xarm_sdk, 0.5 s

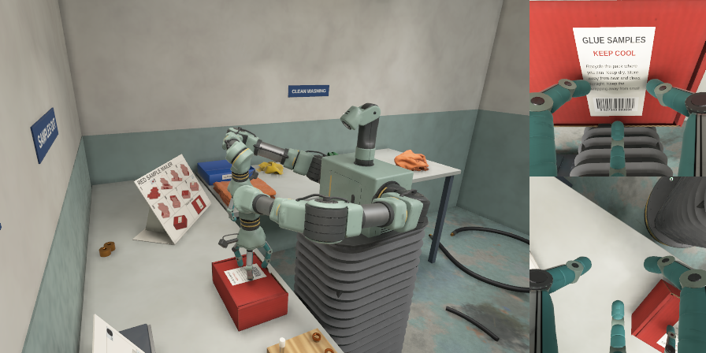R 395 -221 182, -11 -21 -97, 1 98 -21, 72, tips 0 -44 147, 38 22 147, -38 22 146. L 454 -1 91, -5 0 -100, 47 -88 -2, 72, tips 0 47 146, 39 -22 145, -34 -20 147. Base. Camera 831 783 701, -44 -83 -33, -89 46 2
right.set_servo_cartesian([394.7, -220.6, 181.6, -167.8, -6.0, 178.4])
right.set_gripper_position(434)
right.move_thumb(0.0, -44.2, 146.6)
right.move_index(38.2, 21.8, 146.6)
right.move_middle(-38.4, 22.5, 146.4)
left.set_servo_cartesian([454.2, -0.9, 90.7, -178.7, 2.3, 28.1])
left.set_gripper_position(429)
left.move_thumb(0.0, 47.0, 146.3)
left.move_index(38.9, -22.3, 145.2)
left.move_middle(-34.3, -19.9, 146.7)
base.move(0.0, 0.0, 0.0)

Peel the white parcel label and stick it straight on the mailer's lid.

right.set_servo_cartesian([394.8, -220.5, 181.6, -167.7, -6.0, 178.4])
right.move_thumb(0.0, -44.0, 146.9)
right.move_index(38.3, 21.9, 147.0)
right.move_middle(-38.2, 22.2, 146.4)
left.set_servo_cartesian([453.9, 0.7, 110.3, -178.6, 2.5, 28.2])
left.set_gripper_position(414)
left.move_thumb(0.0, 41.1, 146.6)
left.move_index(38.9, -23.2, 147.7)
left.move_middle(-34.6, -20.4, 146.8)
base.move(0.1, -0.1, 0.0)
